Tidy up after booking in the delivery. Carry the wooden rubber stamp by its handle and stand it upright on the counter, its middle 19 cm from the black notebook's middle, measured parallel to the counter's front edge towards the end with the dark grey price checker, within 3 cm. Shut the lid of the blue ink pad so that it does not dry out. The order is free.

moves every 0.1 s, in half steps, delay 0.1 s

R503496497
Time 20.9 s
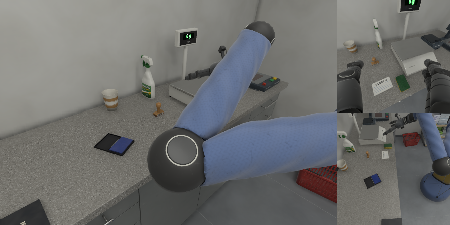C532 R547583466472555578595504531152t500408677i515590678m485590678e507569320

R501498498
R500500500497500500500
R499506502494502501500e499500504
R496514505492504501500e500492503
R492520507489506501500e500486500
R487526510484508500500e501478506
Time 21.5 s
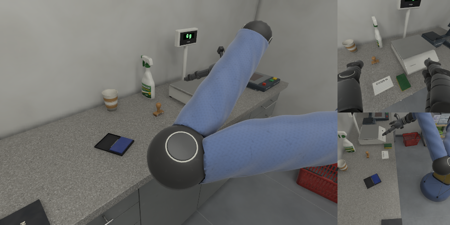C532 R546585467473558577595505530152t500408677i515590678m485590678e506567321

R481534511482508501500e494474508
R478540511478508502500e498466509
R472546509476510501500e497458510
R465548505473512501500e499452507
R459556500473512501500e500454510
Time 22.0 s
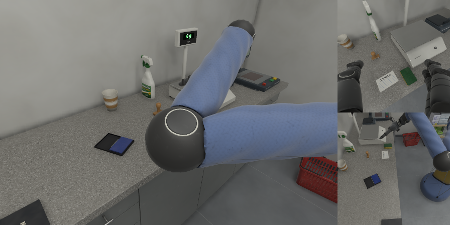C532 R540596470477571567597511521152t500408677i515590678m485590678e506557323

R450550498473512501500e501442511
R442554492472512500500e503436513
R433562484470512499500e504438514
R422554478472512500500e506436515
R414550469473512501500e509432515
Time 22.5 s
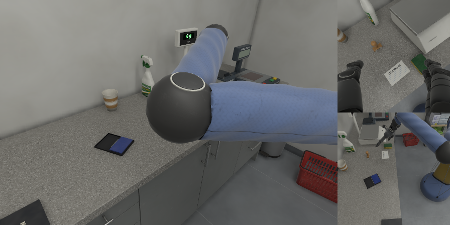C532 R526613470484586549599515506152t500408677i515590678m485590678e506541325

R408546462473510501500e510428516
R398536451476508501500e514424514
R390528442478508502500e516428515
R383518434478508502500e516432515
R383510431480508502500e519430518
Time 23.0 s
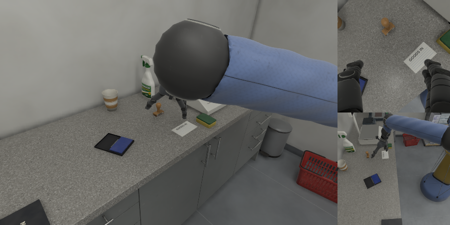C532 R496626457487595527598516491152t500408677i515590678m485590678e511518328

R398500441485510503500e520432526
R420494459488512506500e521434535
R434488470489512507500e520436542
R435482469491512508500e521440540
R436476464492510507500e522444536
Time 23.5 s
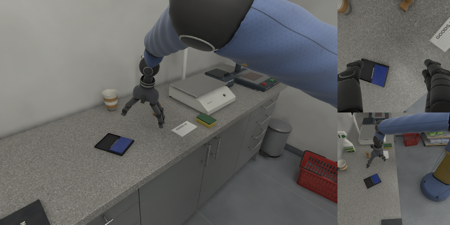C532 R474627446487598517597517480152t500408677i515590678m485590678e516503333

R438474463494510508500e522452533
R442470464494510508500e520456532
R448468466494508508500e518462532
R454468468495506506500e516468528
R459470472495506506500e514474527
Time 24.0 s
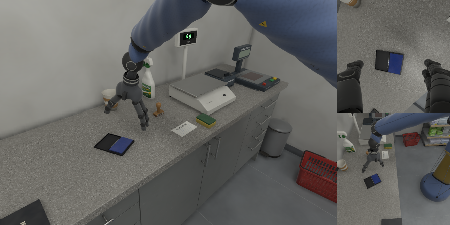C532 R455620436482598511593521469152t500408677i515590678m485590678e524486340

R466474475496506505500e511480524
R474476479496504505500e506486521
R483482483497504503500e503494518
R490486490e500500516
hold
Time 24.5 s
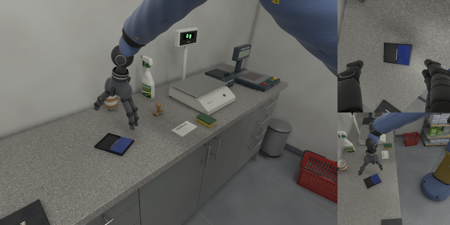C532 R448615431479597509591523464152t500408677i515590678m485590678e527482342

hold
hold
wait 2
R504494495
hold
R504494495
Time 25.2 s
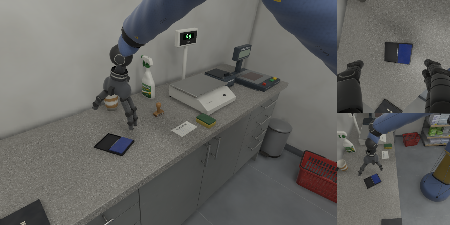C532 R447615431479597509591523464152t500408677i515590678m485590678e527481342

hold
hold
R501500498
R500514500498500496500e478532511
R496534502496500492500e462560513
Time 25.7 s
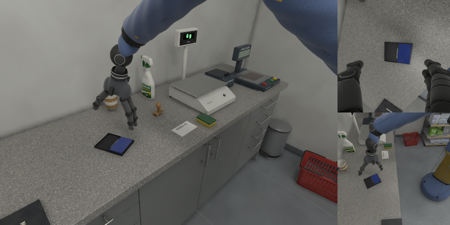C532 R447615430479597509591523464152t500408677i515590678m485590678e527481342

R488558506494500485500e449588525
R485572509492500481500e447598550
R487576510491500480500e449604559
R491570511491500480500e460594565
R495562503494498485500
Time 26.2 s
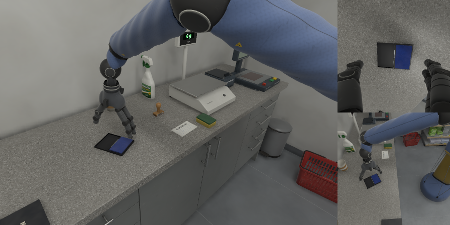C532 R444635433497600502593503463152t500408677i515590678m485590678e514506352

R499546502496500492500
R503524497497500497500
hold
hold
hold
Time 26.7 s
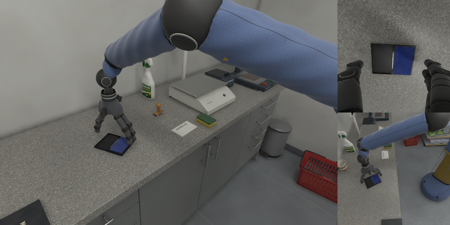C532 R444641433501600499593499463152t500408677i515590678m485590678e512511356

R501498498
hold
R501498498
R501498498
hold
R501496498
